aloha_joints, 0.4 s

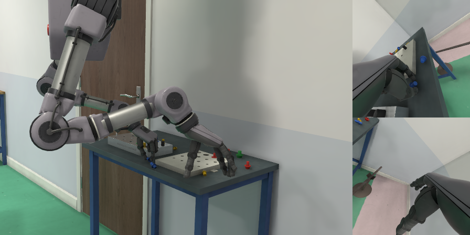R joints -25 12 134 0 -72 0, 335 -329 158, 1 -19 -98, 100 8 -1, 96, tips 15 -12 123, 26 105 124, 5 106 125, -16 106 122, -40 102 103. L joints -38 24 116 39 -36 -42, 272 315 17, 16 7 -98, -78 62 -9, 6, tips 15 -32 124, 22 -61 126, 5 -44 74, -11 -40 66, -27 -38 59. Torso joints 614. Base. Camera 21 -1318 500, 21 96 -18, 98 -21 3
[-0.658, 0.418, 2.019, 0.686, -0.635, -0.740, 0.06, 0.015, -0.032, 0.124, 0.022, -0.061, 0.126, 0.005, -0.044, 0.074, -0.011, -0.040, 0.066, -0.027, -0.038, 0.059, -0.437, 0.209, 2.339, -0.003, -1.257, 0.003, 1.00, 0.015, -0.012, 0.123, 0.026, 0.105, 0.124, 0.005, 0.106, 0.125, -0.016, 0.106, 0.122, -0.040, 0.102, 0.103, 0.614, 0.000, 0.000, 0.000]

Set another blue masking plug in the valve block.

[-0.658, 0.418, 2.019, 0.686, -0.635, -0.740, 0.00, 0.015, -0.037, 0.124, 0.021, -0.054, 0.126, 0.005, -0.044, 0.073, -0.011, -0.040, 0.066, -0.027, -0.038, 0.059, -0.437, 0.208, 2.339, -0.003, -1.257, 0.003, 1.00, 0.015, -0.012, 0.123, 0.026, 0.105, 0.124, 0.005, 0.106, 0.125, -0.016, 0.106, 0.122, -0.040, 0.102, 0.103, 0.614, 0.000, 0.000, 0.000]
